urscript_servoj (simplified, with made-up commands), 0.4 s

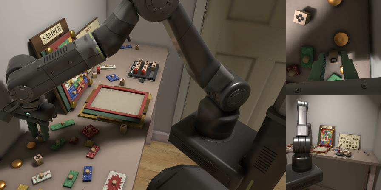R joints -68 52 64 0 64 127, 350 540 31, 0 0 -100, 86 52 0, 27. Torso joints 370. Camera -216 677 575, 57 -58 -58, -67 -74 7
servoj([-1.1820, 0.8995, 1.1200, 0.0025, 1.1244, 2.2085])
rq_move(192)
set_torso([0.370])

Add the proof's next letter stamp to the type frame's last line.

servoj([-1.1810, 0.9044, 1.1197, 0.0026, 1.1215, 2.2076])
rq_move(254)
